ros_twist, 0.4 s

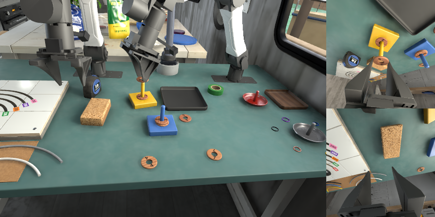R 384 -299 124, 23 1 -97, 0 100 1, 58. L 279 -111 99, 22 -38 -90, 88 48 2, 39. Camera 904 -108 391, -83 10 -55, 7 100 7

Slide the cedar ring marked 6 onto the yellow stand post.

right_twist: {linear: {x: 0.000, y: 0.000, z: 0.000}, angular: {x: 0.00, y: 0.00, z: 0.00}}
right_gripper: {position: 0.058}
left_twist: {linear: {x: -0.004, y: 0.008, z: -0.052}, angular: {x: 0.03, y: 0.02, z: 0.00}}
left_gripper: {position: 0.034}
